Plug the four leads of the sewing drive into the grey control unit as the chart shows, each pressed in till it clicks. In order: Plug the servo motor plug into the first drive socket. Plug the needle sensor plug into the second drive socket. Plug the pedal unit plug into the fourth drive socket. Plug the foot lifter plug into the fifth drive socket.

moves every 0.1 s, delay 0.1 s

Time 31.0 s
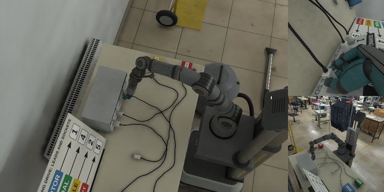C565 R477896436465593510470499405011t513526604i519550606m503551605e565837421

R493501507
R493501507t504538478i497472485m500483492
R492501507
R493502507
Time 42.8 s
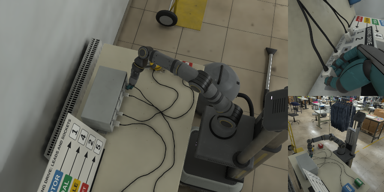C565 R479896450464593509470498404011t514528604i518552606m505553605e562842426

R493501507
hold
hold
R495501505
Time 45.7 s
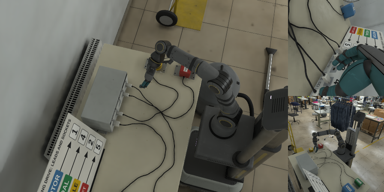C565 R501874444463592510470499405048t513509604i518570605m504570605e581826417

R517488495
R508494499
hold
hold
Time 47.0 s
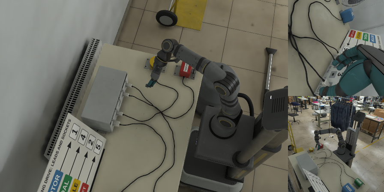C565 R506870443464593510470499405048t513509604i518570605m504570605e588823414

hold
hold
hold
hold
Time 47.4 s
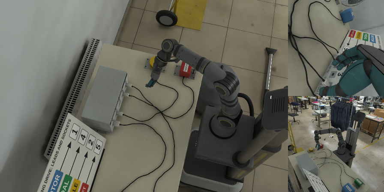C565 R506870443464593510470499405048t513509604i518570605m504570605e588823414

hold
hold
hold
hold
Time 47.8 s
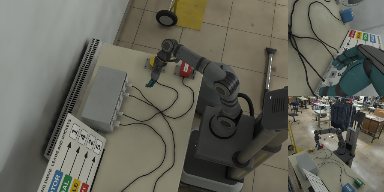C565 R506870443464593510470499405048t513509604i518570605m504570605e588823414

done
